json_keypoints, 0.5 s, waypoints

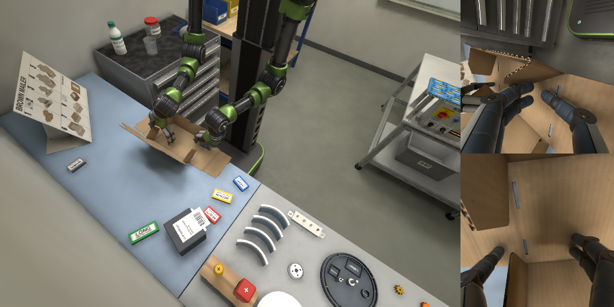R 524 -109 868, 10 2 -100, -6 100 1, 101, tips 0 -60 145, 12 59 146, -12 57 147. L 440 69 883, 5 -67 -74, -5 74 -67, 10, tips 0 14 145, 12 -14 147, -12 -12 147. Base. Camera 895 521 1711, -49 -29 -82, -59 80 7
{"right": {"points": [512.7, -111.2, 987.9, 527.9, -169.3, 867.7, 520.8, -48.5, 869.3], "thumb": [0.0, -60.0, 145.0], "index": [11.5, 59.1, 145.6], "middle": [-11.5, 57.3, 146.6]}, "left": {"points": [434.9, 149.5, 971.3, 439.6, 79.9, 872.5, 441.2, 57.7, 892.8], "thumb": [0.0, 14.2, 145.5], "index": [11.5, -13.5, 146.7], "middle": [-11.5, -12.4, 146.8]}, "base": [0.0, 0.0, 0.000]}

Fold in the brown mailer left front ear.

{"right": {"points": [511.7, -112.6, 978.2, 526.9, -168.4, 857.6, 520.1, -50.5, 860.0], "thumb": [0.0, -58.5, 145.7], "index": [11.5, 57.3, 146.6], "middle": [-11.5, 57.0, 146.4]}, "left": {"points": [438.6, 141.4, 969.3, 436.1, 71.9, 870.3, 435.5, 49.2, 891.1], "thumb": [0.0, 13.6, 146.0], "index": [11.5, -14.0, 147.9], "middle": [-11.5, -12.6, 146.3]}, "base": [0.0, -0.5, 0.000]}
